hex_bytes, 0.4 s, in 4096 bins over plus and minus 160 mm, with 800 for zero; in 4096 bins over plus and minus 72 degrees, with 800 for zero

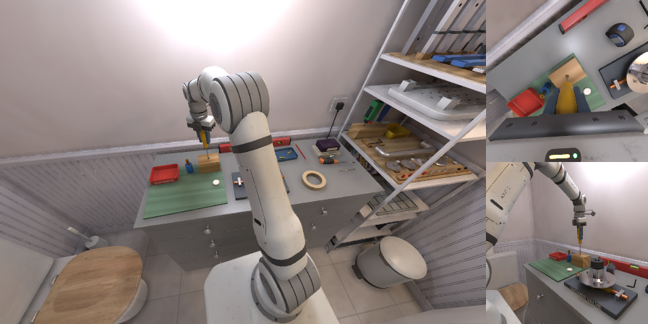R -178 467 616, 0 100 0, 95 0 -30, 27. Base. Camera 664, 0 70 71, 100 0 0

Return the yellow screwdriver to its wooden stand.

8017FF85F800800800FFA800800800
